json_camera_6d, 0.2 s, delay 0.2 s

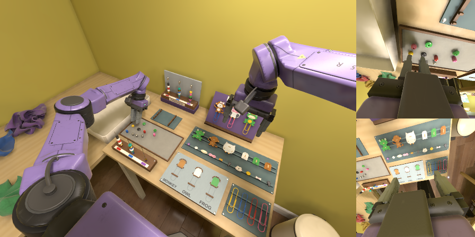R 198 18 481, 0 67 74, 85 39 -36, 94. L -225 8 825, -21 89 41, 86 37 -35, 22. Base. Camera 653, 0 -68 -74
{"right": {"position": [0.198, 0.018, 0.481], "rotation": [0.530, -0.626, 0.572, 0.848, 0.391, -0.358], "gripper": 0.094}, "left": {"position": [-0.225, 0.008, 0.825], "rotation": [0.460, -0.284, 0.841, 0.863, 0.368, -0.347], "gripper": 0.022}, "base": [0.000, 0.000, 0.000]}

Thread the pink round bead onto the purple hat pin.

{"right": {"position": [0.198, 0.018, 0.481], "rotation": [0.530, -0.626, 0.572, 0.848, 0.391, -0.358], "gripper": 0.094}, "left": {"position": [-0.230, 0.002, 0.838], "rotation": [0.462, -0.292, 0.837, 0.860, 0.376, -0.344], "gripper": 0.022}, "base": [0.000, 0.000, 0.000]}
